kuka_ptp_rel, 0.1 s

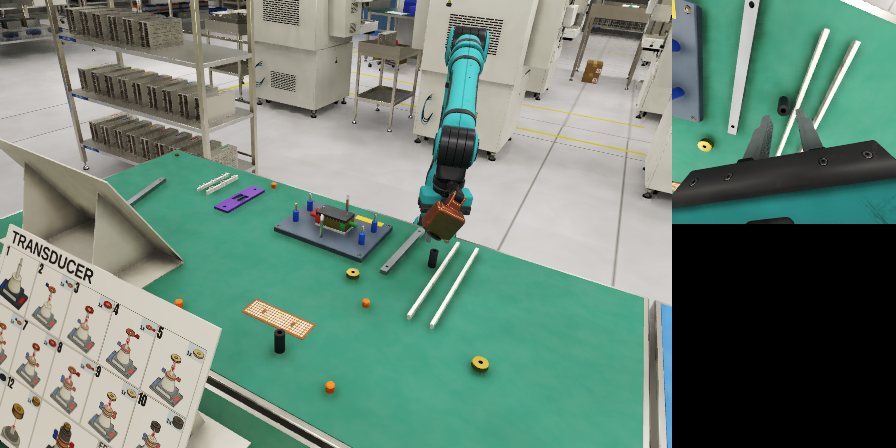R joints 4 -17 124 0 73 -14, 469 -32 884, 0 0 -100, -16 99 0, 33. Camera 1453 -149 1460, -86 -11 -50, -16 99 6

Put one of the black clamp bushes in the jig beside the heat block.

PTP_REL {A1 -0.05, A2 0.24, A3 0.62, A4 0.00, A5 -0.86, A6 0.05}
